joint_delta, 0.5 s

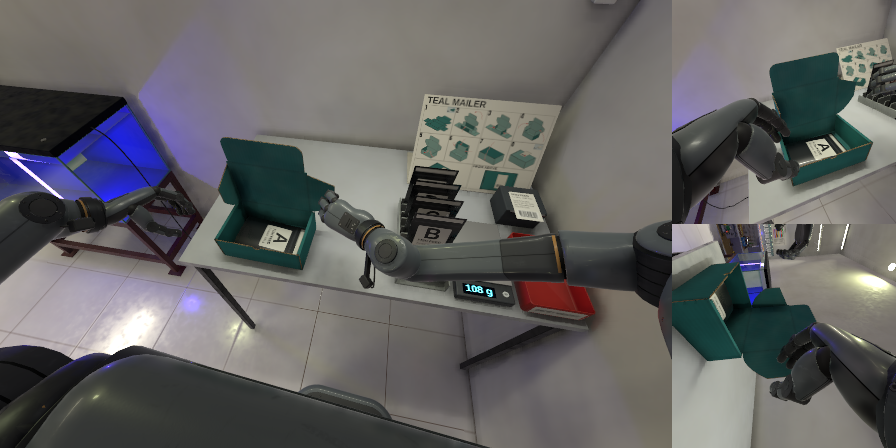R joints 71 42 -105 104 -43 -40 80, 531 107 968, 79 19 -59, 7 92 38, 31, tips 17 23 124, 26 70 125, 6 71 125, -15 71 121. L joints -50 60 38 124 104 -42 -4, 395 442 1003, 18 -49 -85, -98 -5 -18, 40, tips 17 -19 123, 26 -75 125, 6 -75 124, -15 -75 121. Torso joints 716. Base. Camera 123 18 1463, 59 14 -79, 23 -97 0

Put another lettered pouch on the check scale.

R420526532544430341454501t500499500i500500500m500501500r500501500 L500500498499499501499501t500500500i500500500m500500500r500500500 T502 B500500500
